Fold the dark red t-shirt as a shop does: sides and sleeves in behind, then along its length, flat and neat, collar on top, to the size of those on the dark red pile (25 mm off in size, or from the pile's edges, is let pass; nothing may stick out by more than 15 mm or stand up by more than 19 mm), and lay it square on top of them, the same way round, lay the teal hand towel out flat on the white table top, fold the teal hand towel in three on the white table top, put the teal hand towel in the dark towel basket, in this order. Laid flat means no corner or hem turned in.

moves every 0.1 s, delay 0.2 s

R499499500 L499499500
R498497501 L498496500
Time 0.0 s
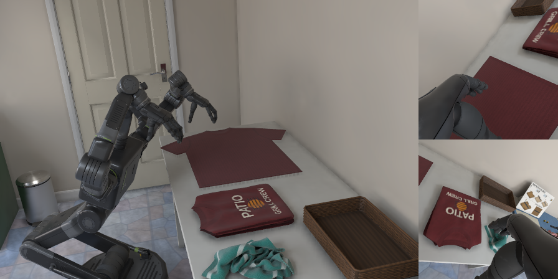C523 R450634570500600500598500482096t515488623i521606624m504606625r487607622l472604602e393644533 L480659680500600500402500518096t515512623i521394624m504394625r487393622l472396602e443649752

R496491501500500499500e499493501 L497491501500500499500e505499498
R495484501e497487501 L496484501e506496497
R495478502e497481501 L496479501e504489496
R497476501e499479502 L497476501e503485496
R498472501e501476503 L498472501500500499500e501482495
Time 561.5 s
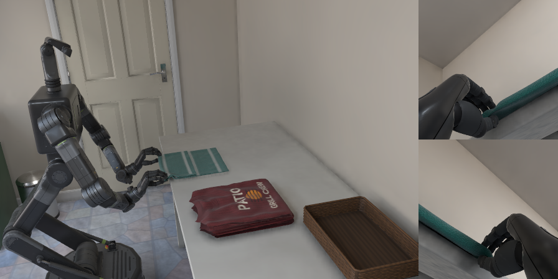C523 R431720659598503519503400501009t515532625i521556626m504555625r488556622l472555610e372696589 L418720721598504520496600499007t515467625i521445626m504445626r488441621l472443609e330700763

Rt499506499i500493498m500494499r500495500 Lt500497499i500507498m500506499r500504500l500505500
Rt500511497i500493498m500496498r500495500 Lt501485495i499510496m501505497r500508500l500505500
Rt501523492i499487495m501493497 Lt503472490i498516494m501508496r500508500
Rt503534486i498482492m501491495 Lt504463484i498519491m501510494
Rt503537483i497480491m501489495 Lt505464484
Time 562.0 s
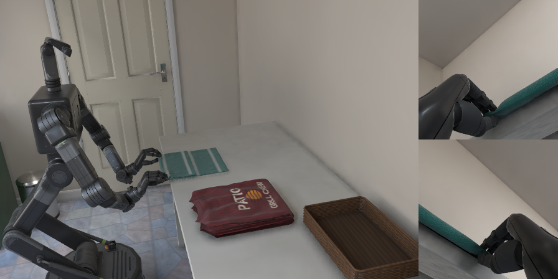C523 R431720659598503519503400501002t516534626i522551626m504552626r488547622l472549609e372696589 L418720720598504520496600499002t514467625i520450625m504450626r487451622l472451609e330700763

Rm501489494 Li501520491
Lm502510495
hold
hold
hold
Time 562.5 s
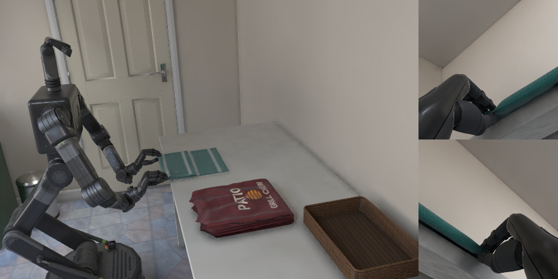C523 R431720659598503519503400501001t517536626i521551626m505552626r488547622l472549609e372696589 L418720720598504520496600499001t514465625i521448626m504449626r488453621l472451609e330700763

R501497501500499502500 L501497501500500502500
R502494501499499505500 L502494501500500505500
R504490500499500508500 L503491501499501508500
R505487500498500511500 L504488501498501511500
R507484501498500514500 L507484501498500513500
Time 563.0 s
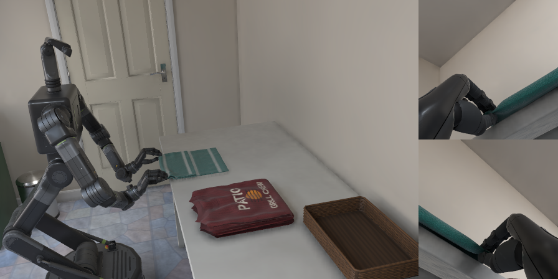C523 R432718659598510519509400502001t517536626i521551626m505552626r488547622l472549609e373694585 L419718721598510519490599498001t515465625i521448626m505449626r488453621l472451609e329699766

R509482501498500516500t503536483i497480491 L509482502498500515500
R511481502497500516500 L511481502497500516500
R514481502497500516500e510484486 L513481502497500516500
R515481503497500516500 L515481503497500516500
R517480503497500516500 L517481503498500516500
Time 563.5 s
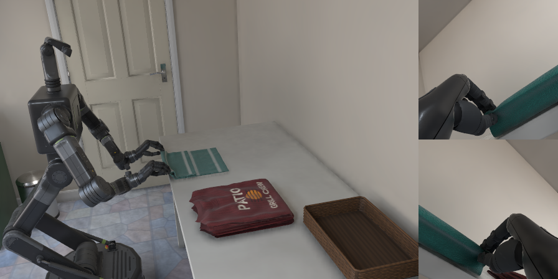C523 R436711660592534518534406507001t517535626i522550626m505552626r488547622l472549609e375689578 L423711722592534518467594493001t515465625i521449626m505449626r488453621l472451609e327695773

R518482503497499515500 L518482503498500516500e513489509
R519482503498500516500 L518482503497500516500e517488508
R518482503498500516500t502537483i496480491 L518482503497500516500
R516482503497500516500 L517482503497500516500
R516483503497500516500 L516482503497500516500
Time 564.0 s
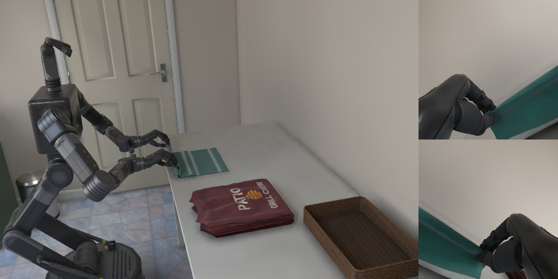C523 R446702662577562516561422512001t517535626i522550626m505552626r488547622l472549609e383679574 L432702723577562516439578488001t514465625i521449626m505450626r488453621l472451609e334688778

R516483503497500516500e519480503 L515483502497500516500
R516483503497500516500e521478504 L515483502497500516500
R515483502497500516500 L515484502497500516500
R515485502497500517500 L515485503497500517500
R515484502497500517500 L516484503497500517500
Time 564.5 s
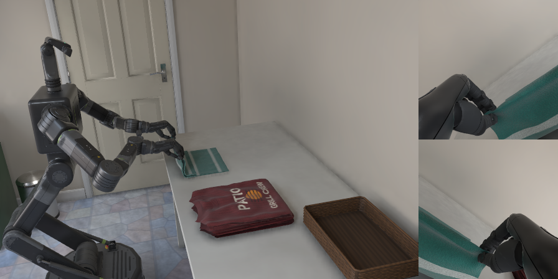C523 R453694664556582511580443516001t517535626i522550625m505551626r488547622l472549609e392670576 L440694725556582511420557484001t514465625i521449626m505450626r488453621l472451609e346681779

R514485503497500516500 L515484502497500516500e527479497
R514485503498500516500 L514484502497500516500
R513486502498500514500 L512486503498500514500
R511487502498500513500 L510488501498500513500
R507490502498500510500 L508490501498500510500
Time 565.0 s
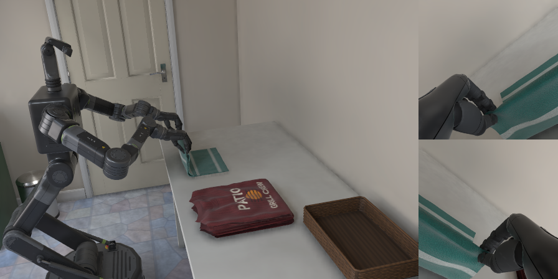C523 R460688665533594507592467518001t517535626i522550625m505551626r488547622l472549609e399662580 L447688726533594507408534482001t514465625i521449626m505450626r488453621l472451609e358673778

R505493501499500506500 L505493501499500506500
R502496500499500503500 L502496501499500503500
Rt503538482
hold
hold
